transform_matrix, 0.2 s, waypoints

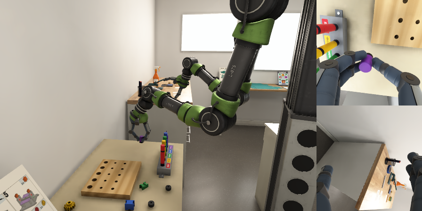R 569 -374 320, 80 -25 -54, 52 -16 84, 126, tips 0 -75 146, 12 74 147, -12 74 147. L 543 83 154, -5 -2 -100, 95 32 -6, 8, tips 0 11 143, 12 -13 145, -12 -14 146. Base. Camera 73 889 594, 40 -87 -28, -91 -42 0
right matrix: 0.298 0.520 0.801 0.569 0.955 -0.163 -0.249 -0.374 0.002 0.839 -0.545 0.320; gripper: 0.126; thumb: 0.000 -0.075 0.146; index: 0.012 0.074 0.147; middle: -0.012 0.074 0.147
left matrix: -0.316 0.947 -0.054 0.543 0.949 0.316 -0.018 0.083 0.000 -0.057 -0.998 0.154; gripper: 0.008; thumb: 0.000 0.011 0.143; index: 0.012 -0.013 0.145; middle: -0.012 -0.014 0.146
base: 0.000 0.000 0.000

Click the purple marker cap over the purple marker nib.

right matrix: 0.290 0.521 0.803 0.570 0.957 -0.155 -0.245 -0.374 -0.003 0.839 -0.544 0.320
left matrix: -0.316 0.947 -0.058 0.508 0.949 0.316 -0.019 -0.025 0.000 -0.061 -0.998 0.173; gripper: 0.000; thumb: 0.000 -0.009 0.132; index: 0.012 0.004 0.138; middle: -0.012 0.006 0.137
